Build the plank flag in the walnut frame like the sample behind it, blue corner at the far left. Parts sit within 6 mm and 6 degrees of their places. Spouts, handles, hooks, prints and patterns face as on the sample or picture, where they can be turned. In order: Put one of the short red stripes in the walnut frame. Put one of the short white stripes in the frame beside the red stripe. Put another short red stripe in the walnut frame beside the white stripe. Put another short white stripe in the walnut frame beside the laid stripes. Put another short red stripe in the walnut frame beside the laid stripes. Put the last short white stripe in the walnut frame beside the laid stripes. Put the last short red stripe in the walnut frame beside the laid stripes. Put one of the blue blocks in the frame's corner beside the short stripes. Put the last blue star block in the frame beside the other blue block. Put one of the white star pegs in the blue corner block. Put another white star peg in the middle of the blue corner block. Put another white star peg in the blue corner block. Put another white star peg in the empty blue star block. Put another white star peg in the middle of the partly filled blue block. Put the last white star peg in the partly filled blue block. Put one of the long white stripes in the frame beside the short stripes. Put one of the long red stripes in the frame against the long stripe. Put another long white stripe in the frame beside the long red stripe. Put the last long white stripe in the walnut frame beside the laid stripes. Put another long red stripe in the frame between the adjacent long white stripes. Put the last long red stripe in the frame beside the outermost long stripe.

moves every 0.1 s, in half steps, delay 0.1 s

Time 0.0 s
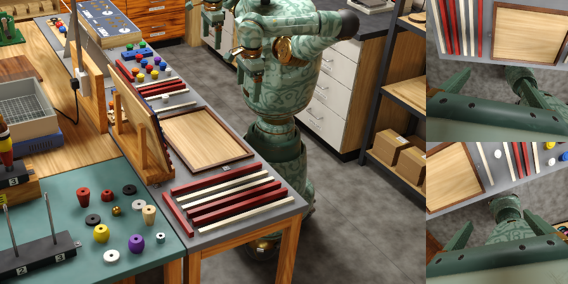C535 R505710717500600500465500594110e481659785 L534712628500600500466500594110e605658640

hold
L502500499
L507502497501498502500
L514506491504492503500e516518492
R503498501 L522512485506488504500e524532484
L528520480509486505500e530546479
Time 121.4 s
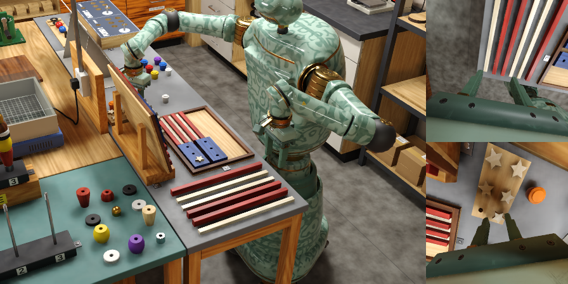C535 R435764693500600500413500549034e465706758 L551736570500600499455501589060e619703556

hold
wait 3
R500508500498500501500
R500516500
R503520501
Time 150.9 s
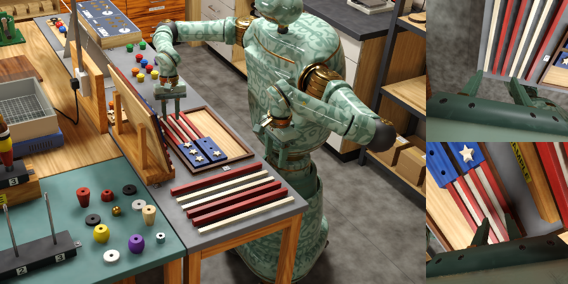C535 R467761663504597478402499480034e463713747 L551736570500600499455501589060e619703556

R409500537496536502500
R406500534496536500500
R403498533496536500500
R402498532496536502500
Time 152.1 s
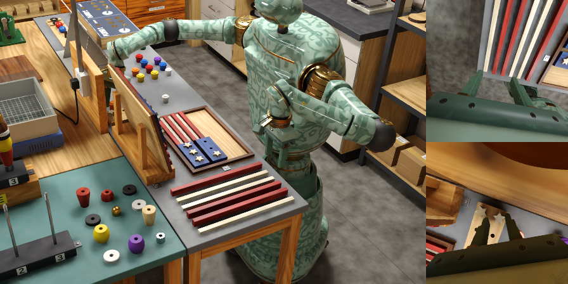C535 R412763682485595474413500550034e464714754 L551736570500600499455501589060e619703556

R497500499498502501500
hold
hold
hold
hold
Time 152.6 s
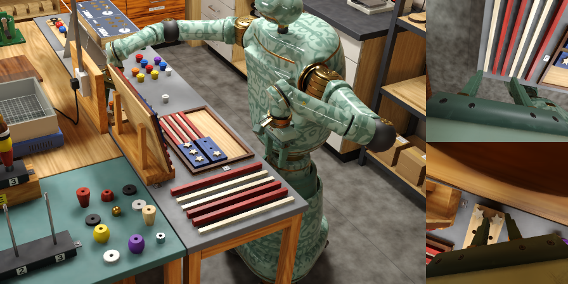C535 R411763682484595473414500551034e464715754 L551736570500600499455501589060e619703556

R503506501
R505512502
R504516503
R501516502
hold
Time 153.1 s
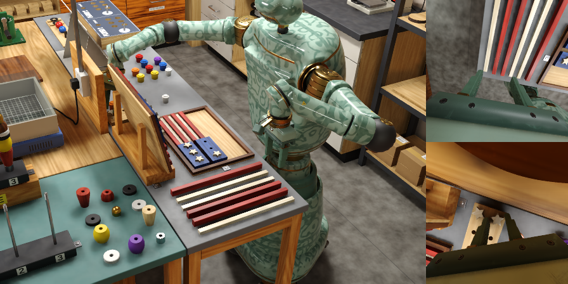C535 R412766682484595473414500551034e464716754 L551736570500600499455501589060e619703556

R502504499
hold
R501500502502498499466
hold
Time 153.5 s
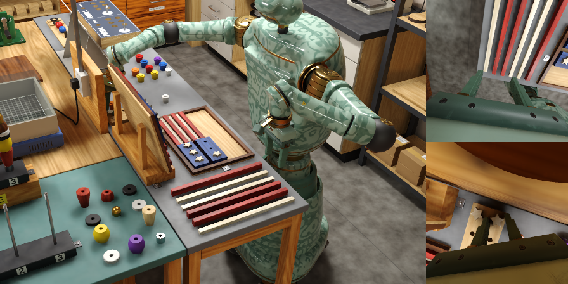C535 R412767682484595473414500551034e464717754 L551736570500600499455501589060e619703556

R500498500500500500500
hold
R502496499
R503492501
R501486502
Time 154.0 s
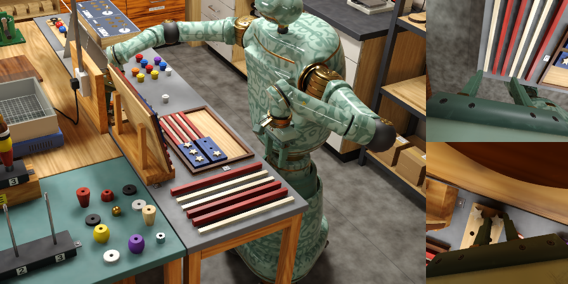C535 R412767682484595474414500551027e464717754 L551736570500600499455501589060e619703556

R501478502
R503470501
R506462499
R530464492500494500500
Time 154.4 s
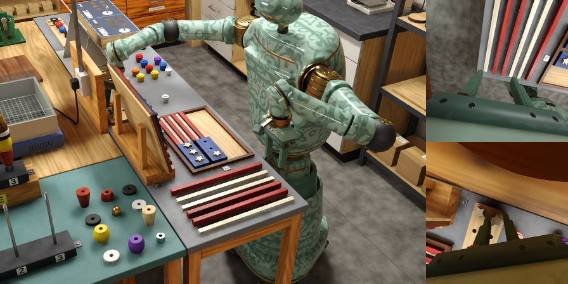C535 R412763682484595474414500551027e464715754 L551736570500600499455501589060e619703556

R565476482500486500500
R593488476500480500500
R604496472500476500500
R608500466499474498500
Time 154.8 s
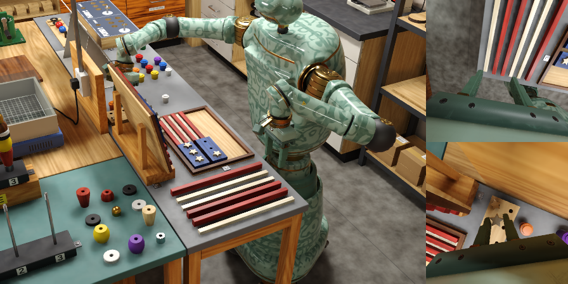C535 R424758679486595472410499543027e465712758 L551736570500600499455501589060e619703556

R604500459501474497500
R601500451501472497500
R597500444499470498500
R595500439500470500500
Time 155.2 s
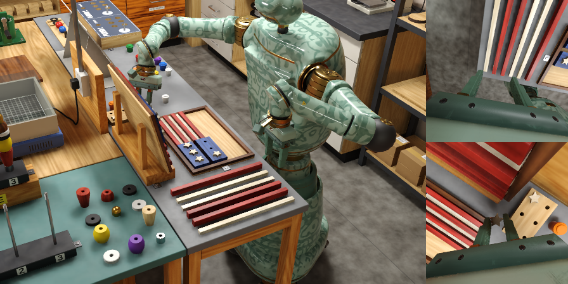C535 R446758671492595471403499525027e464713757 L551736570500600499455501589060e619703556

R591500436500470500500
R590500434499468498500
R588500433499468498500
R585500432500468500500
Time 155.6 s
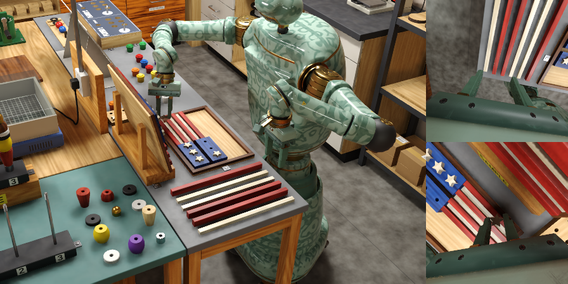C535 R466758657499595470400499502027e462713745 L551736570500600499455501589060e619703556

R584498431500468500500
R586498430499468498500
R587498432497468499500
R585498432498470501500
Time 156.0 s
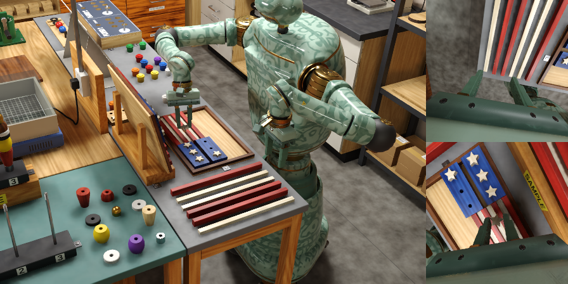C535 R484758642506595471402500479027e463713728 L551736570500600499455501589060e619703556

R585500432500470500500
R571504444500474500500
R545512465497482499500
R523514482497492499500
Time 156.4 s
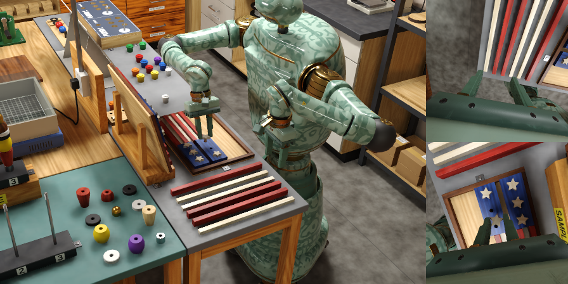C535 R501758629512596473409500458027e468714710 L551736570500600499455501589060e619703556

R510510493
R505504496500498500500
hold
hold
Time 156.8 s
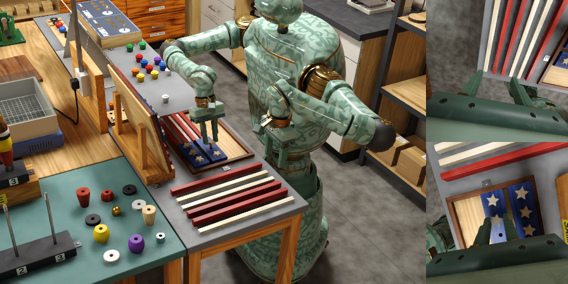C535 R505761626514595473411500454027e469716707 L551736570500600499455501589060e619703556

hold
R501500502
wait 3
R499502503501502502500
R500506504501504502500
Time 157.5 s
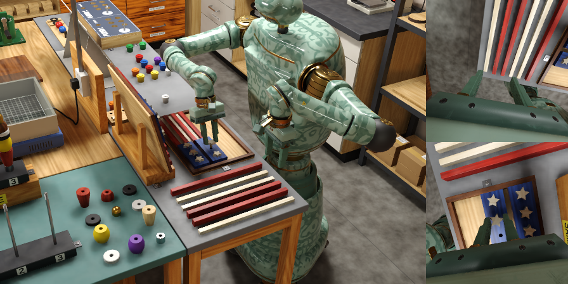C535 R505761626514595473411500454027e469716707 L551736570500600499455501589060e619703556

R502506504
R501506502
R500506500
R500506500
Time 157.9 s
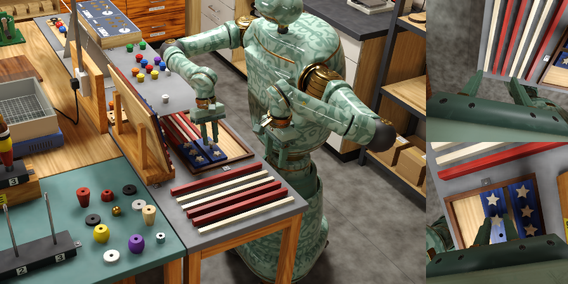C535 R505762626513595473410499455027e469716707 L551736570500600499455501589060e619703556

R501508502
R501512502
R500516500
R500518500
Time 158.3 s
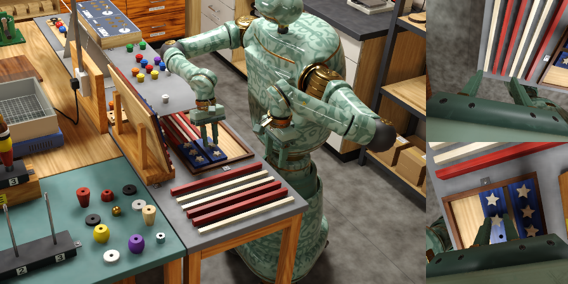C535 R505764626513595473410499455027e469718707 L551736570500600499455501589060e619703556

R501516502
R501512502
hold
hold
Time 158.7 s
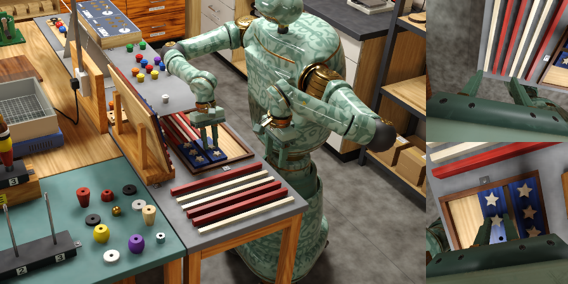C535 R505766626513595472410499456027e469719707 L551736570500600499455501589060e619703556

R501504502
R501502502
R501500502
hold
hold
R501500502502500499510
R501500502502500499507
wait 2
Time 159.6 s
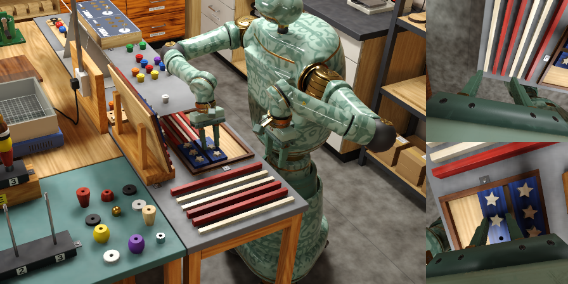C535 R505766626513595473410500456034e469719707 L551736570500600499455501589060e619703556

R500496500
R500492500
R500486500
R500480500e499494498
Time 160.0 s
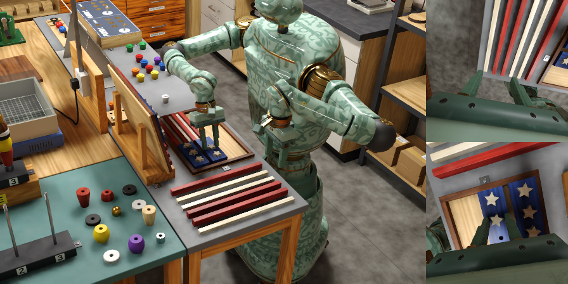C535 R505765626513595473410500456034e469718707 L551736570500600499455501589060e619703556

R493480508500502500500
R478482519500506500500
R456486537499512503500
R434494556499518503500
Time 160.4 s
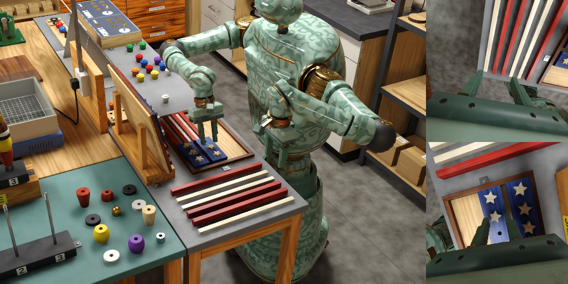C535 R502762628513595473410500457034e468717709 L551736570500600499455501589060e619703556

R421498567499522503500
R418500568500522500500
R416500569501522502500
R418500568501522502500
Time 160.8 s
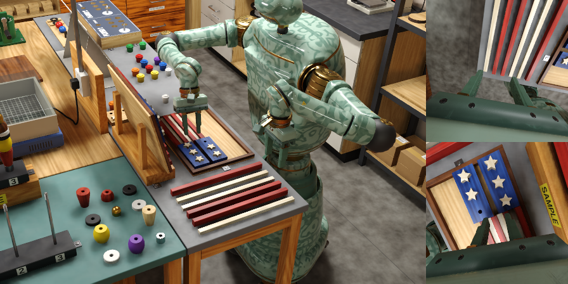C535 R486761641507595471404498471034e463715726 L551736570500600499455501589060e619703556

R418500568499522503500
R418500568499522503500
R415500568501522502500
R414500566501520502500
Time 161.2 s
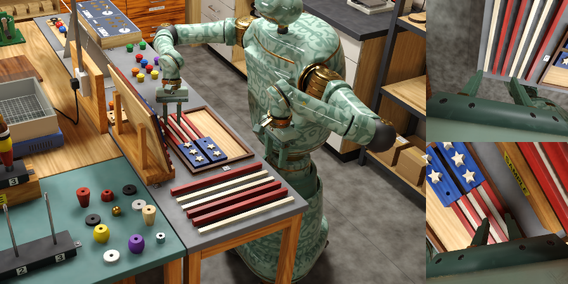C535 R468761656501595469401497487034e462715744 L551736570500600499455501589060e619703556

R412500562501520502500
R410500557501520502500
R405500548499520503500
R400500537499518503500
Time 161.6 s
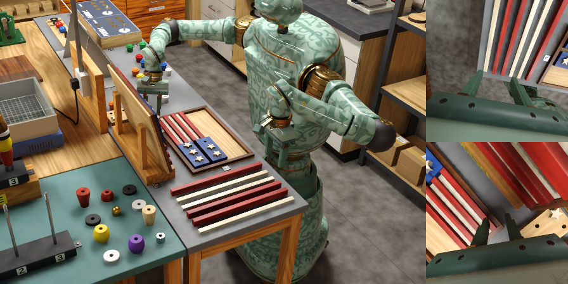C535 R449761669495595470400496502034e464715756 L551736571500600499455501589060e619703556

R397500521501514502500
R394498502501512502500
R411502494
R439510494499504503500
